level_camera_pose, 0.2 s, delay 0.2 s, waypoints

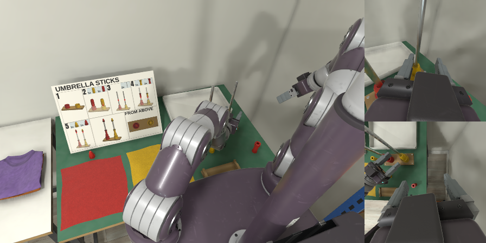R 464 629 742, -24 87 43, 87 0 49, 94. L 268 775 780, 44 18 88, 89 0 -45, 56. Base. Camera 1680, 4 74 68, 100 -5 0
R616657435476587543587500549094 L567694445544518588589500455056 B500500500

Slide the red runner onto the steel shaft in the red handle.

R616657435476587543587500548094 L582701422551555566579500439056 B501499500
